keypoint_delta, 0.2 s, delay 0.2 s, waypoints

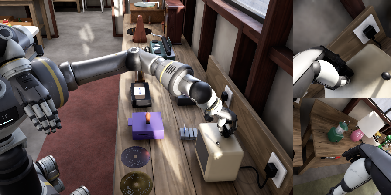R -245 360 460, 0 100 0, 75 0 -66, 81, tips 13 -10 103, 18 89 104, 3 90 105, -11 90 102, -24 88 86. L 291 577 655, 9 100 1, -99 9 -6, 9, tips 12 -28 105, 20 -50 105, 6 -50 106, -8 -34 56, -18 -33 50. Camera 1601, 0 55 84, 100 -1 0

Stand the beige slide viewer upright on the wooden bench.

R500500500 L496485498509500501491501500t507458472i494526487m498523486r500500496l501499497
